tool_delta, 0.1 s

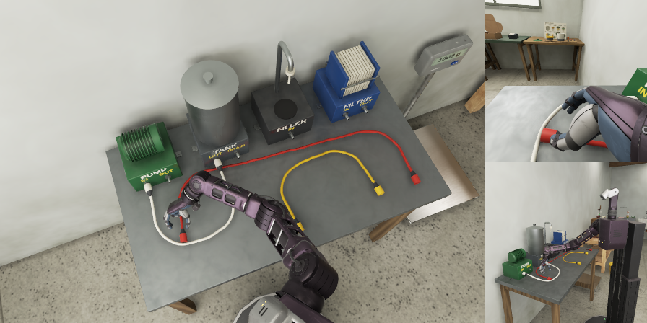R -268 1406 383, 3 81 -59, -100 7 4, 46, tips 13 10 104, 20 69 105, 5 69 105, -9 34 55, -18 33 50. Base. Camera 1488, -3 91 41, 100 3 0

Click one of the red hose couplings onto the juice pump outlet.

R489498499499488481501t499499500i500500500m500500500r500499499l500500500
